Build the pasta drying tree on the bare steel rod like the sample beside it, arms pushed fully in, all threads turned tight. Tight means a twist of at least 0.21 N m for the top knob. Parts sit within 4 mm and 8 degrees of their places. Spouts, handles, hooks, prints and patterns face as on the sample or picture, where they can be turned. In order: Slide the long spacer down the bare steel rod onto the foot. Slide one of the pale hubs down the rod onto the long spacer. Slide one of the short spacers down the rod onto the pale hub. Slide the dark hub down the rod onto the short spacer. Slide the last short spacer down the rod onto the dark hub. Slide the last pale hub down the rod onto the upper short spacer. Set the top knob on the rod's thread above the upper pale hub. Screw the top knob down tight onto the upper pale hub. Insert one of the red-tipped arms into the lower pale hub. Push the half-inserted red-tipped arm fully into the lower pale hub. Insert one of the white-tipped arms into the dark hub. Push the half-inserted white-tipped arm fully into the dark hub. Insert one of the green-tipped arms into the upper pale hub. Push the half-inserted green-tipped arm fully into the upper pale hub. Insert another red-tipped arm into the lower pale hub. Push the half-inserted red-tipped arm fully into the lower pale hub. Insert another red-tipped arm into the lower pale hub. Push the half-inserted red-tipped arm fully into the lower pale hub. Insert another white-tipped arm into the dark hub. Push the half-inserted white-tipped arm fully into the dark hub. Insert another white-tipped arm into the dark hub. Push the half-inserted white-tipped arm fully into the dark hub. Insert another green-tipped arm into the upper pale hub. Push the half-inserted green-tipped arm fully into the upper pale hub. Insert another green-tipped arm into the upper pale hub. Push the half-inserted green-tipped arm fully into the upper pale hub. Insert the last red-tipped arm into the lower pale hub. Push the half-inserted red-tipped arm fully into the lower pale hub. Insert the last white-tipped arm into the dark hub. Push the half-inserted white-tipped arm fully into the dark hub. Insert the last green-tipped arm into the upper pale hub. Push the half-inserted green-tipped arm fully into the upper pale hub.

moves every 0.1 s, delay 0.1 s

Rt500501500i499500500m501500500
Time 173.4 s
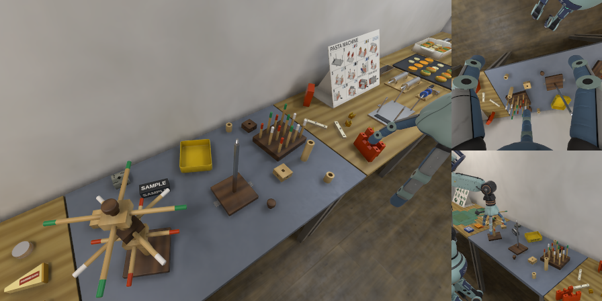C548 R583572309500600500402500519142t500418647i571541647m429541647e551501228 E511548

R500502503t500512500i490494500m510494500
R500505508500501501500
R501510517501503502500t500510499i491495499m509495499
R502516528501504503500t500507499i491495499m509495499
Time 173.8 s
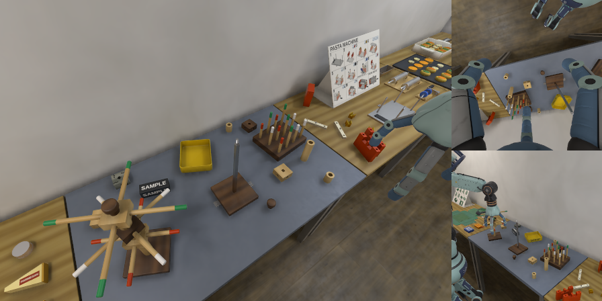C548 R583573311499600500402499520125t500429647i561535647m439535647e551502230 E511548

R503522537501506504500t500506500i490495500m510495500
R503526543502507505500t500505500i490494500m510494500
R503527544502507505500t500506500i489494500m511494500
R502528545502507504500t500507500i490494500m510494500
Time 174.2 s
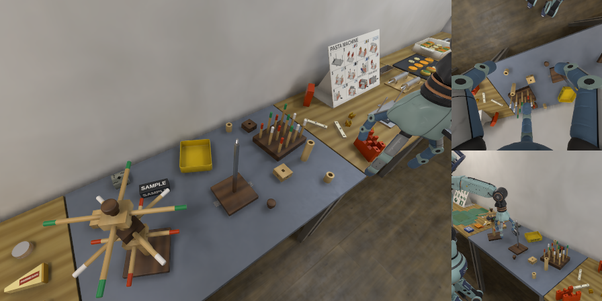C548 R584583327493600502404493528102t500437647i550529647m450529647e557504244 E511548

R502529545503507504500t500508500i490494500m510494500
R502528545503507505500t500509500i490494500m510494500
R503528545503507505500t500509500i490494500m510494500
R503529545503507505500t500509500i496497500m504497500
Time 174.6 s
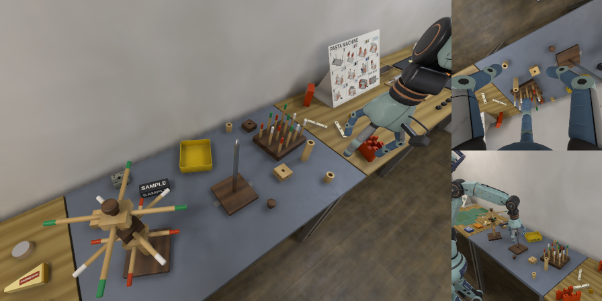C548 R585595347487599505409486538077t500447646i537522647m463522647e563511262 E511548

R502529545503507505500t500511500i496498500m504498500
R502529545503507504500i499500500m501500500
R502529544504507504500t500508498i486492496m514492496
R502530544504507504500t500505500i499499500m501499500
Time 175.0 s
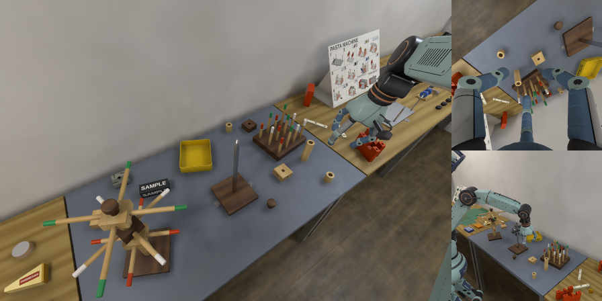C548 R586608366481598510414479546062t500459646i533519647m467519647e569523278 E511548

R502530544504508505500t500512498i487492496m513492496
R502531543504508505500t500501501i505503502m495503502
R502532542504507504500
R501533541504507504500
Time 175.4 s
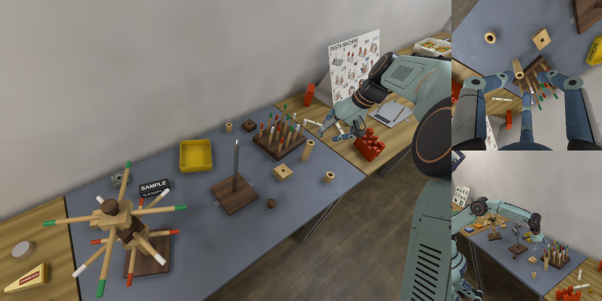C548 R587621385476596516422471555047t500466646i526515646m474515646e573539293 E511548

R501534537504507504500
R501534533504506503500
R500531524503504502500
R500525513502502501500
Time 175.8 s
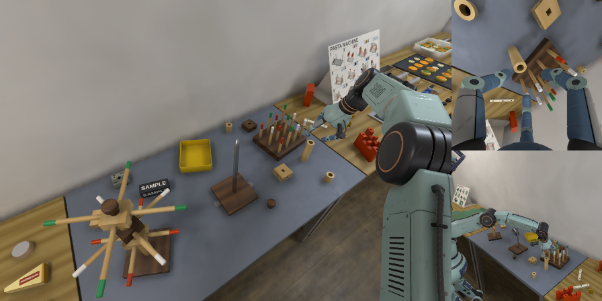C548 R587636400473594523428465560057t500463646i531518647m468518647e577558304 E511548

R500518505502501501500
R500511501
R501506500
hold
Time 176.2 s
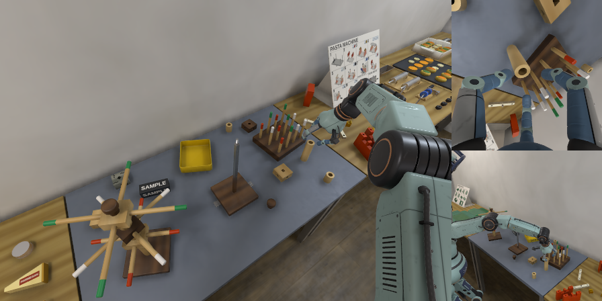C548 R587643402472593524429463560057t500463646i532518647m468518647e577565306 E511548

hold
hold
R500504495t500505500i495497500m505497500
R501510490500501499500
R501516491t500505500i495497500m505497500
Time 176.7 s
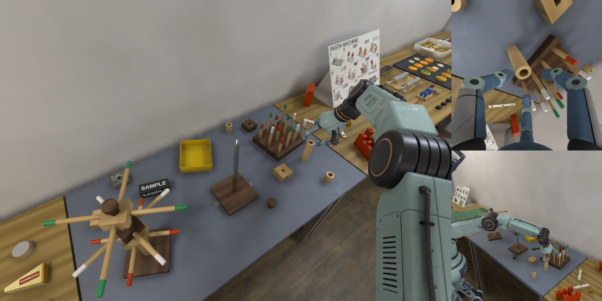C548 R587644401472593525429463560055t500464646i531518647m469518647e578564306 E511548

R500519495t500505500i495497500m505497500
R500517498t500505500i495497500m505497500
R500511500t500505500i495497499m505497499
R500506500t500505500i495497499m505497499
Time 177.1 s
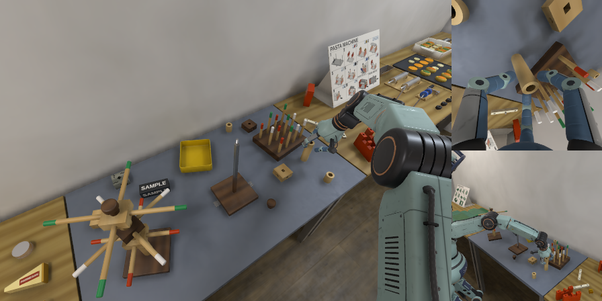C548 R587651399473593525430463561040t500472646i524514647m476514647e578563305 E511548

Rt500505500i495497500m505497500
Rt500505500
Rt500505500i496498500m504498500
Rt500501500i498499499m502499499
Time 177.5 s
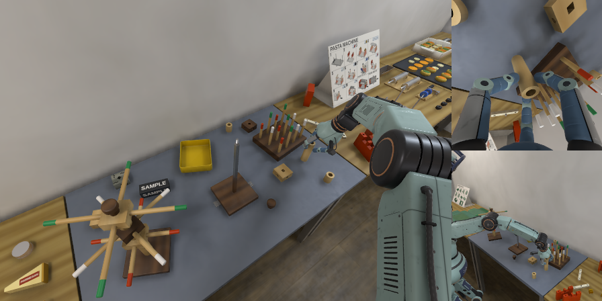C548 R587653399473593525430463561029t500478647i520511647m480511647e578564306 E511548

Rt500504498i492495496m508495496
Rt500509496i486492493m514492493
Rt500513494i483490491m517490491
hold
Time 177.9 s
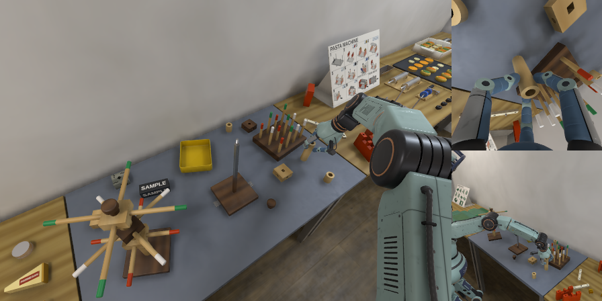C548 R587653399473593525430463561026t500479646i518510646m482510646e578564306 E511548

Ri484492492m516492492
hold
hold
R500494500
R500487500
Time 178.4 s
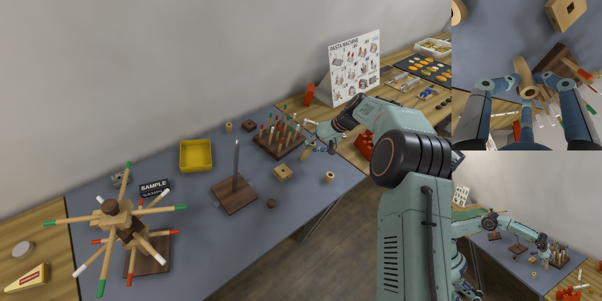C548 R587653399473593525430463561025t500479646i518510646m482510646e578564306 E511548

R499477499
R497469498499499500500
R489464495499498500500
R481464492499498500500
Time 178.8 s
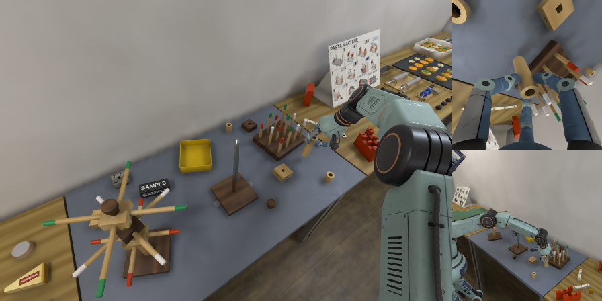C548 R587643398473593524429463561025t500479646i518510646m482510646e577559304 E511548

R473463488499497499500
R469462485498497499500
R467463484498497499500
R466465483498496499500
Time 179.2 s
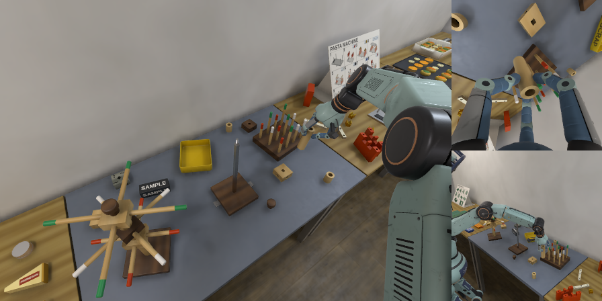C548 R576627393473594522427465559025t500479646i518510646m482510646e571546299 E511548

R466466483498496499500
R466466482499496499500
R465466482499497499500
R465466482499497499500
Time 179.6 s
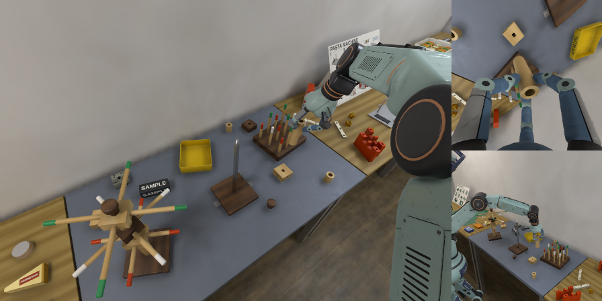C548 R561612386474595519423468555025t500479646i518510646m482510646e563533290 E511548

R464467481499496499500
R464468480499496499500
R465468480499496500500
R464467480499496500500
